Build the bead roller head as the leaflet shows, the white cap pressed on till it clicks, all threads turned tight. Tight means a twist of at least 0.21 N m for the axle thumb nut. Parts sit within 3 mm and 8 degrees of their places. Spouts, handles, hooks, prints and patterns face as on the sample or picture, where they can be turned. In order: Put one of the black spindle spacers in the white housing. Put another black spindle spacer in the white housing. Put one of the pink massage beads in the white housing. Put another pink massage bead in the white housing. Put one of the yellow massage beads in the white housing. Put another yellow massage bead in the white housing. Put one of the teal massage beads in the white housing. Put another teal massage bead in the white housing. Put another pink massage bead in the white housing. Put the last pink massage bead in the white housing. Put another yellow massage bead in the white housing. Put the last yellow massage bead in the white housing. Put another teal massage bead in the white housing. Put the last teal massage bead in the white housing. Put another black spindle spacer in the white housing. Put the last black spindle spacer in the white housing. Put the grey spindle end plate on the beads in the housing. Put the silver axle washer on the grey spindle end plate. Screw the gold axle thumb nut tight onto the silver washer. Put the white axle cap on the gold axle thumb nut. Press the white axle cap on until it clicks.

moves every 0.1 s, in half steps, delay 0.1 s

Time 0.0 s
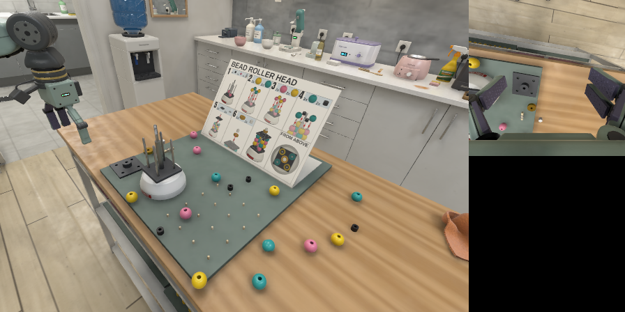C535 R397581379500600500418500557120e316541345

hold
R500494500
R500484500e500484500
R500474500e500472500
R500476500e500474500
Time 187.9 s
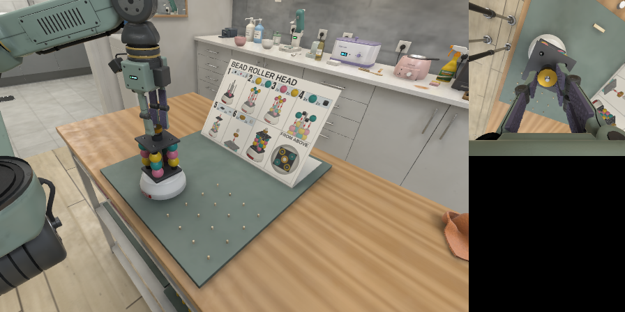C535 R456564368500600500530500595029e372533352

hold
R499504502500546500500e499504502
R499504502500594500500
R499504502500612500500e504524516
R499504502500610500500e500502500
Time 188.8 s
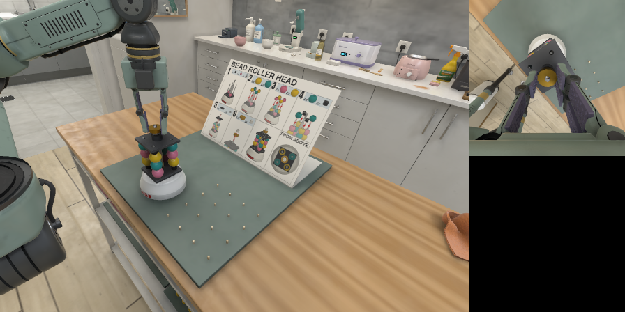C535 R456564369500600500599500510029e373537355

R501504503501612498500e498502499
R501504503500612500500e498496496
R501504503500612500500e498500499
R501504503500614500500e501508505
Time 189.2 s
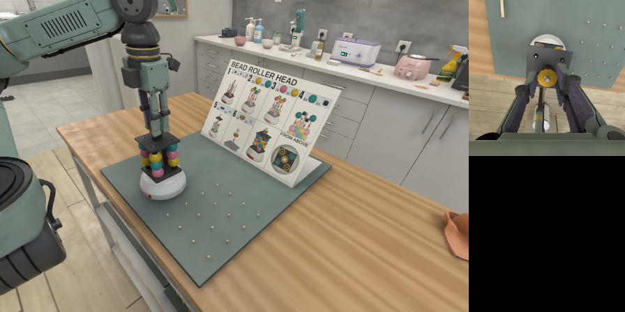C535 R456564369500600500575500434029e373536354

R502504501500614500500e501504503
R502504501500614500500e500500500
R502504501500614500500e500500500
R502504501500614500500e501504503
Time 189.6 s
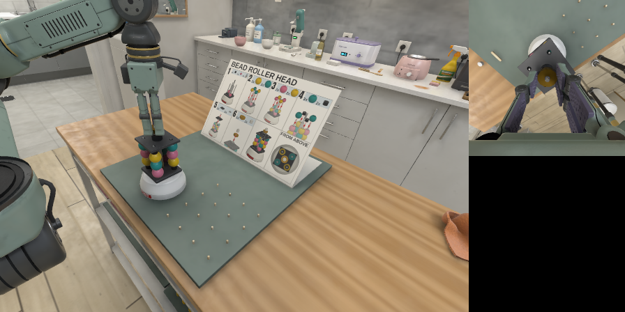C535 R456564369500600500501500400029e373537355

R502504501500610500500e498500499
R502504501500614500500e499504502
R500504500500610500500e498500499
R500504500500614500500e498500499
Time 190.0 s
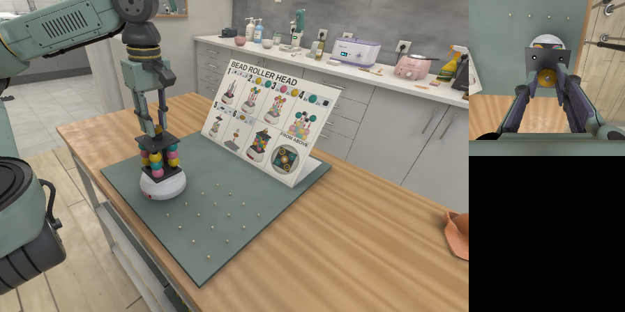C535 R456564369500600500427500432029e374537355

R500504500500614500500e500500500
R500504500500614500500e501504503
R500504500500612500500e498500499
R500504500500612500500e499504502
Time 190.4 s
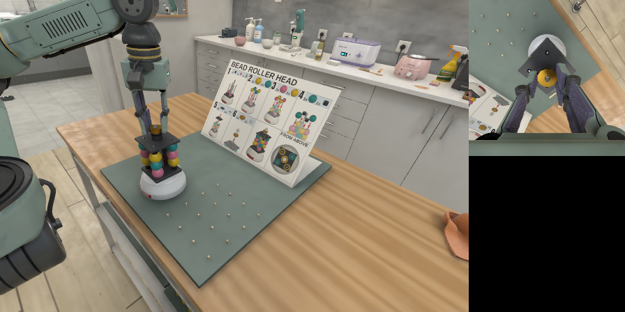C535 R456564369500600500400500509029e373537355

R500504500500612500500e501510505
R500504500500606500500e507528520
R499504502500568500500
hold
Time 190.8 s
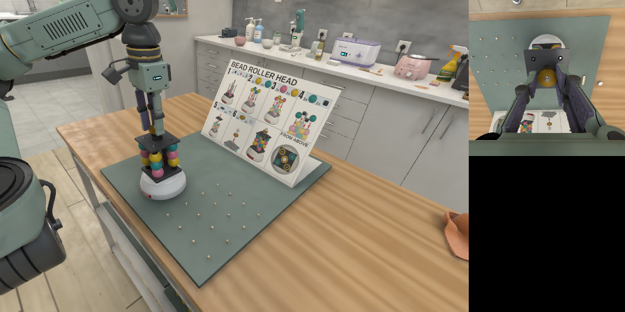C535 R456564369500600500437500578029e374539357

hold
hold
R500504500500500500513
hold
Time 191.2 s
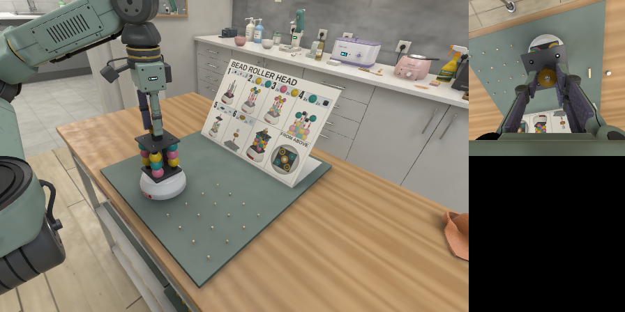C535 R456564369500600500446500584029e375541358

hold
hold
hold
hold
R500500500500476500500
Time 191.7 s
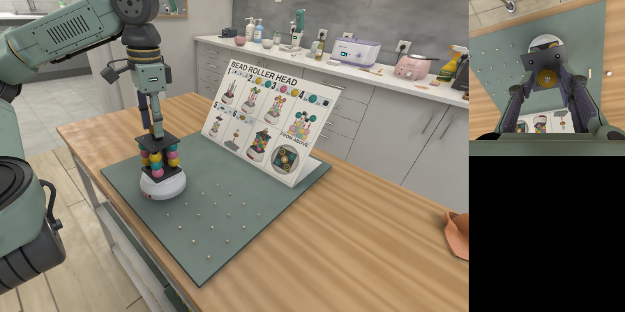C535 R456565369500600500446500584042e375541358

R500500500500434500500e488460469
R500500500500404500500
R500498500500396500500e494470475
R501500503500394500500e498492492
